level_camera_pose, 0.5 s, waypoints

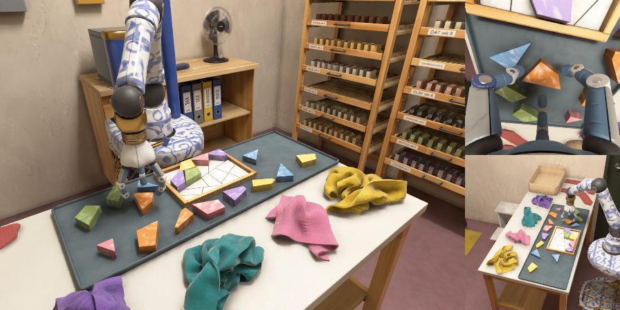R -248 474 679, 1 100 0, 30 0 -95, 67, tips 0 -42 146, 36 21 147, -36 21 146. Base. Camera 531, 0 48 88, 100 1 0
R438619420501600500530500405067t500500500i500500500m500500500 B500500500

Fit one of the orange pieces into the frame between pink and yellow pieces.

R438620419500600500531500405065t500502500i498499500m502499500
